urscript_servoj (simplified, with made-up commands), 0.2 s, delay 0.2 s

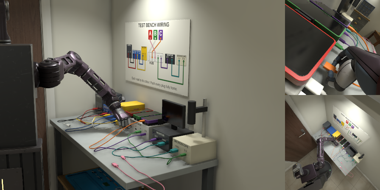R joints 99 16 135 85 11 36 -57, 310 -536 28, 5 -19 -98, -94 -34 2, 4, tips 15 27 90, 15 50 91, 6 38 52, -8 36 47, -18 35 43. Torso joints 645. Base. Camera -1300 -207 523, 95 -24 -19, -25 -97 0
servoj([1.7219, 0.2823, 2.3607, 1.4833, 0.1877, 0.6304, -0.9995])
rq_move(243)
set_thumb([0.015, 0.027, 0.090])
set_index([0.015, 0.050, 0.091])
set_middle([0.006, 0.038, 0.052])
set_ring([-0.008, 0.036, 0.047])
set_little([-0.018, 0.035, 0.043])
set_torso([0.645])
set_base([0.000, 0.000, 0.0000])

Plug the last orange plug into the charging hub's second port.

servoj([1.7026, 0.3109, 2.3572, 1.4075, 0.2060, 0.7138, -0.9673])
rq_move(255)
set_thumb([0.018, 0.050, 0.076])
set_index([0.020, 0.028, 0.073])
set_middle([0.006, 0.038, 0.053])
